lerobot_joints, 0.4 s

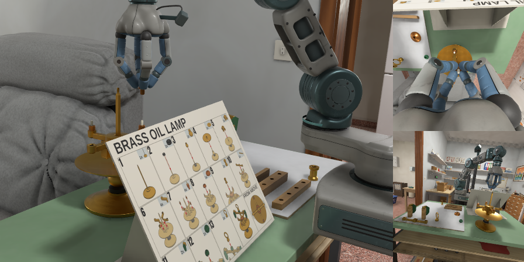R joints 15 -58 26 60 1 94 -7, 536 244 316, -1 0 -100, 67 74 -1, 10, tips 0 -15 157, 15 0 157, 0 14 157, -15 0 157. Torso joints 589. Base. Camera -136 1074 498, 52 -81 -26, -84 -55 4
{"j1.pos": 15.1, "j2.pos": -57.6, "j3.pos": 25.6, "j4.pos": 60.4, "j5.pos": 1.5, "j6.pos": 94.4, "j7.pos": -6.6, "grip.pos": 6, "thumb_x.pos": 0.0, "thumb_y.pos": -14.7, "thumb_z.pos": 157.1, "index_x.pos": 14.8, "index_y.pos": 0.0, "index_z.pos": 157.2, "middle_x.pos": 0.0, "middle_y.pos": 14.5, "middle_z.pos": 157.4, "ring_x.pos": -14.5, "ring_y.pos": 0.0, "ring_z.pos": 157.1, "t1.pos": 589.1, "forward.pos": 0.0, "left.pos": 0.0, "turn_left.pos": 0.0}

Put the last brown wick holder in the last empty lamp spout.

{"j1.pos": 1.1, "j2.pos": -38.6, "j3.pos": 39.3, "j4.pos": 49.7, "j5.pos": -7.6, "j6.pos": 90.6, "j7.pos": -13.1, "grip.pos": 0, "thumb_x.pos": 0.0, "thumb_y.pos": -6.1, "thumb_z.pos": 153.0, "index_x.pos": 1.7, "index_y.pos": 0.0, "index_z.pos": 150.1, "middle_x.pos": 0.0, "middle_y.pos": -0.4, "middle_z.pos": 149.5, "ring_x.pos": -1.6, "ring_y.pos": 0.0, "ring_z.pos": 150.2, "t1.pos": 588.8, "forward.pos": 0.0, "left.pos": 0.0, "turn_left.pos": 0.0}
